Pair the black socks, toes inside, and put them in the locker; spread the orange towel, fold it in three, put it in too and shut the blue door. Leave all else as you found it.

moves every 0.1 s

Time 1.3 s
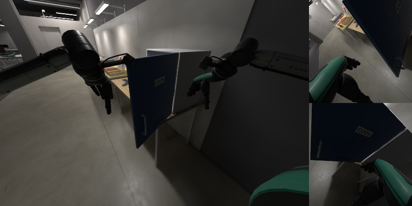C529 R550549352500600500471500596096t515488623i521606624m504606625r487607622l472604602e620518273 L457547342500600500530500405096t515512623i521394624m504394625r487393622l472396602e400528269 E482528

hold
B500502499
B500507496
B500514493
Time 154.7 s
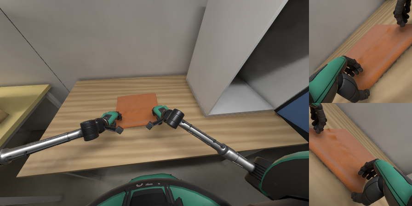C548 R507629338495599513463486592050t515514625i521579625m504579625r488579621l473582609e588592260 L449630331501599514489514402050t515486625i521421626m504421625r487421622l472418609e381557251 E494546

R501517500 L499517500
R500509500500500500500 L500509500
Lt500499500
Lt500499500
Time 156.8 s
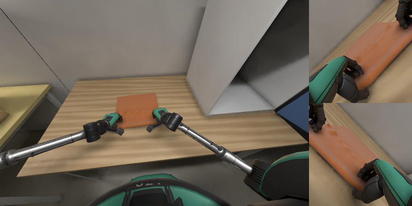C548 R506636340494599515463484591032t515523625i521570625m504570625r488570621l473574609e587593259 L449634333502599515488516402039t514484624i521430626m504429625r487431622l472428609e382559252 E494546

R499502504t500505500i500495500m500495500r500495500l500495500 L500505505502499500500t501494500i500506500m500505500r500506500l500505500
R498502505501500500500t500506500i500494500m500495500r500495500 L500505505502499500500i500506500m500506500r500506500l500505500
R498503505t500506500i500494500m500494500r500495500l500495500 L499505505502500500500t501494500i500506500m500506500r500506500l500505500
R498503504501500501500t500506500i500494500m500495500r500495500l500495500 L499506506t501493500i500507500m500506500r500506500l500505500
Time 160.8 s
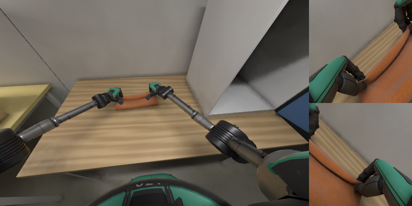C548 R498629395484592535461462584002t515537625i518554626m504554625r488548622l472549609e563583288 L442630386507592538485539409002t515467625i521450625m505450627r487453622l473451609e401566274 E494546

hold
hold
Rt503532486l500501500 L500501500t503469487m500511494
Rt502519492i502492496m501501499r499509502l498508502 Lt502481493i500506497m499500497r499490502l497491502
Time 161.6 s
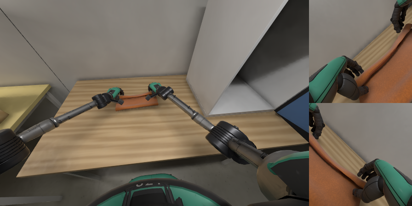C548 R498629395484592536461461583035t515523625i521574627m504573626r486573623l470577612e563583288 L442630386507592538485539409036t515478625i522427627m504426628r485425624l470427612e400566274 E494546

Rt500491499i500508499m500509499r501509499l502507498 Lt500512498i500492498m500493498r502493498l502490498
Ri500501499 Lt500508498
Ri500499500m500503500 Li500499500
Lt499506500
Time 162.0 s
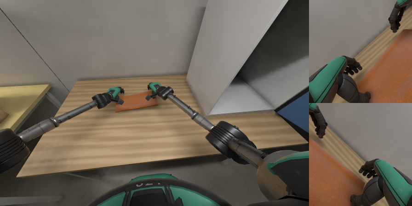C548 R498629395484592536461461583063t515508624i521586625m504586625r487585622l472588609e563583288 L442630386507592538485539409063t516493623i521414625m504415625r487414622l472411609e400566274 E494546

hold
R500499500 Lt499504501
Rt499499500 L500500500t499503500
R500498500 Lt499502500
L500500500
L500499500
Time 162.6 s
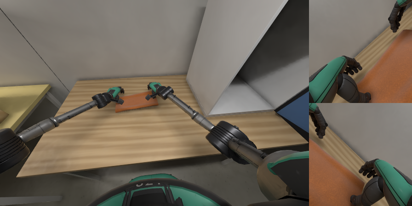C548 R498629395484592536461461583064t515507624i521586625m504586625r487586622l473588609e563583288 L442629386507592538485539409065t515494624i521414625m504414625r487414622l472411609e400566274 E494546

R500497500 L500497499t499501500
R501487498t500501500 L499488497e492491499
R501476494 L500477495
R502470489498500499500 L501469491498499500500t500500501
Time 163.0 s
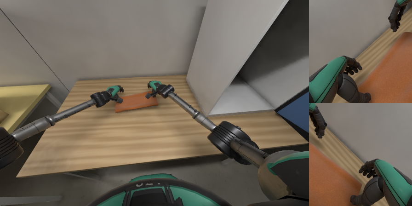C548 R499624394484592536462461584064t515507624i521586625m504586625r487586622l473588609e565583288 L442625385506592538485539409065t514495624i521414625m504414625r487414622l472411609e398563273 E494546

R501468484495501498500e515496501 L504467486496498500500t500498500
R502466479493502497500 L506466481493497501500t501498500
R501465475491503497500 L507466477490497501500
R500465472490503496500 L508465474488496501500
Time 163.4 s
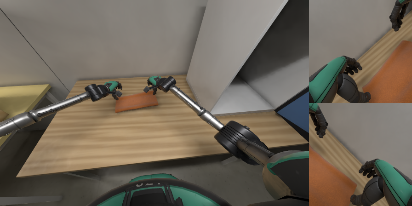C548 R499611386488595528463469588063t515508624i521586625m504586625r487586622l473588609e571582288 L444611377504595531488531406064t515493624i521414625m504414625r487414622l472412609e391555271 E494546

R501465471489503495500 L508464472488496501500
R501465470489503495500 L508464472489496501500
R501467471490503496500 L507467474489496501500e494480500
R500479481493502497500 L505478483
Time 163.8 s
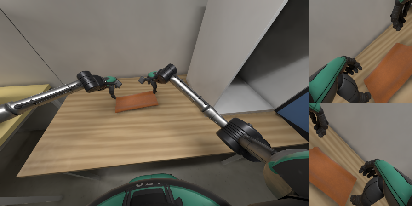C548 R500598375494598517466482592063t515508624i521586625m504586625r487586622l473588609e572579290 L446599367502598518493518402064t515493624i521414625m504414625r487414622l472412609e387547270 E494546

R500491493
L501500500498500500500
hold
hold
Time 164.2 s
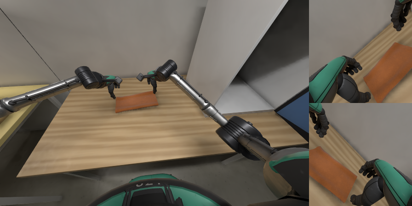C548 R500595371496599512467487593063t515508624i521586625m504586625r487586622l473588609e571579291 L447596364501599513494513401064t515493624i521414625m504414625r487414622l472412609e387546271 E494546

L500499499
hold
hold
hold
hold
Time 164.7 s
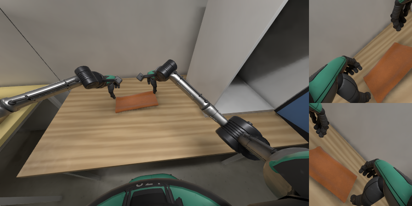C548 R500595371496599512466487593063t515508624i521586625m504586625r487586622l473588609e571579291 L447595364501599513494513401064t515493624i521414625m504414625r487414622l472412609e387545271 E494546

R499502499 L500502500e500507499
R500508499e496513499 L500508500e501521499
R500517500e494525498 L501517500e502536498
R500525501e493532497 L500525500e503544498
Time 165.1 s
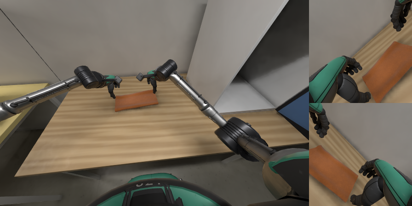C548 R500595371496599512466487593063t515508624i521586625m504586625r487586622l473588609e570580289 L447596363501599512494512401064t515493624i521414625m504414625r487414622l472412609e388550269 E494546

R500530501e494534497 L500530501e504546498
R500527500e495532498 L500527501e503542499
R500524499e495530499 L501524500500500500500e503539500
R501519500500500500500e496528501 L500520499e502534500
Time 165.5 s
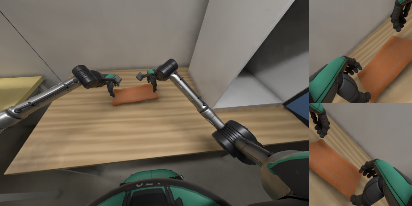C550 R500596367496599512466487593063t515508624i521586625m504586625r487586622l473588609e568583285 L448597359501599512494512401064t515493624i521414625m504414625r487414622l472412609e389557265 E494546

R501520500e496528501 L500520499e502534500
R500519500e495528501 L500519500e502535501
R500518500e494529501 L500518500e503537501
R500513500e494528504 L500513500e503536502
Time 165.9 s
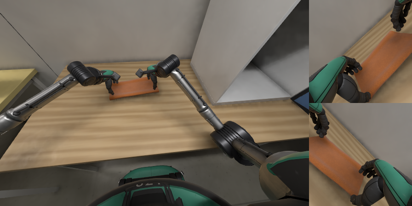C553 R500594363496599512466487593063t515508624i521586625m504586625r487586622l473588609e567585281 L448595356501599512494512401064t515493624i521414625m504414625r487414622l472412609e390561261 E494546

R500505499e494518502 L500505500e505527501
R500499499501500500500e496507500 Le504513500
R500496500 L501496500501500500500
L501501498
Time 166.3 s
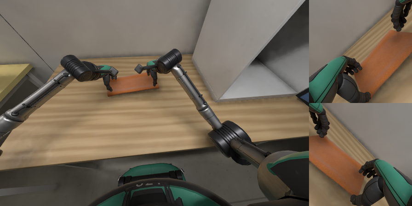C554 R500591361495599513466486593063t515508624i521586625m504586625r487586622l473588609e565585280 L448591354501599513494513401064t515493624i521414625m504414625r487414622l472412609e392564260 E494546

hold
hold
R500501500e508495505
R499500499e518488511
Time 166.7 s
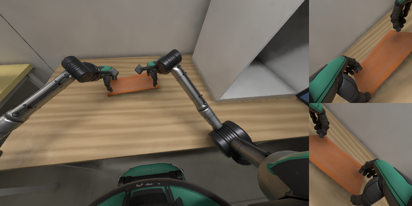C554 R500591362495599513466487593063t515508624i521586625m504586625r487586622l473588609e566585281 L448592354501599513494513401064t515493624i521414625m504414625r487414622l472412609e392564260 E494546

Re523482514
Re523481514
hold
Re507494504
